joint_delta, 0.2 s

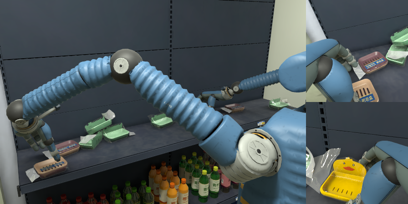R joints 116 41 44 83 -62 -11 33, 893 -245 41, 16 50 -85, 98 0 18, 96, tips 27 14 198, 37 137 200, 7 136 199, -22 131 194. L joints 137 30 -43 68 -116 57 113, 702 755 110, 10 -33 -94, -99 -16 -5, 127, tips 26 2 198, 37 -151 199, 7 -151 199, -22 -152 194. Torso joints 488. Camera -415 843 638, 84 -46 -29, -49 -87 -1

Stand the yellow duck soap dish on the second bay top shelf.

R499496493499499509504485t503531497i500479499m500492499r500500500 L502499500504501495497499t501499500i500500500m500500500r500501500
